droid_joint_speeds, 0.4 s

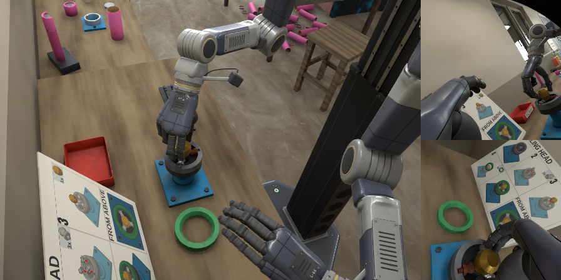R joints 24 11 -50 97 23 -70 -23, 428 -7 137, -1 1 -100, 64 77 0, 43, tips 15 18 125, 24 76 126, 7 75 125, -10 40 66, -22 39 60. L joints 41 12 17 75 80 -115 -87, 387 281 206, 32 -69 -65, -44 51 -74, 96, tips 15 26 114, 21 -121 115, 4 -121 116, -13 -121 112, -29 -118 92. Torso joints 729. Base. Camera 578 496 761, -26 -61 -75, -94 33 6

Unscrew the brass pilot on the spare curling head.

[-0.88, -0.09, 0.26, 0.05, -1.59, -0.27, 2.48, 0.56, 0.000, 0.000, 0.000, 0.000, 0.000, 0.000, 0.000, 0.000, 0.000, 0.000, 0.000, 0.000, 0.000, 0.000, 0.000, 0.00, 0.00, 0.00, 0.01, 0.00, 0.00, 0.01, 0.00, 0.000, 0.000, 0.000, 0.000, 0.000, 0.000, 0.000, 0.000, 0.000, 0.000, 0.000, 0.000, 0.000, 0.000, 0.000, -0.002, 0.000, 0.000, 0.000]
